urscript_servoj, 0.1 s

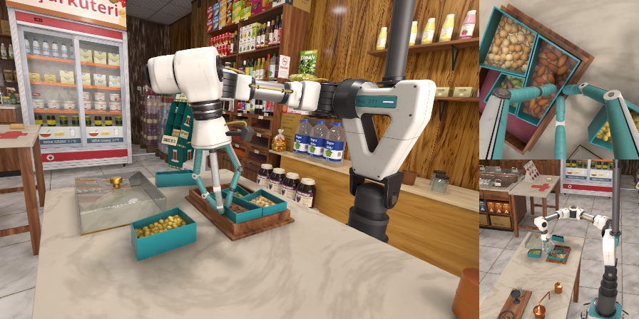R joints 100 25 -95 77 -77 96 -132, 552 -46 46, -21 -1 -98, 98 6 -21, 11, tips 0 -12 199, 9 8 200, -9 8 199. Torso joints 271. Base. Camera 801 405 277, -52 -82 -23, -85 53 6
servoj([1.7516, 0.4435, -1.6554, 1.3450, -1.3427, 1.6774, -2.2989])
rq_move(239)
set_thumb([0.000, -0.012, 0.199])
set_index([0.009, 0.008, 0.200])
set_middle([-0.009, 0.008, 0.199])
set_torso([0.271])
set_base([0.000, 0.000, 0.0000])

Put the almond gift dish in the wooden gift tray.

rq_move(211)
set_thumb([0.000, -0.023, 0.199])
set_index([0.017, 0.011, 0.200])
set_middle([-0.017, 0.011, 0.199])
set_base([0.000, 0.000, 0.0002])
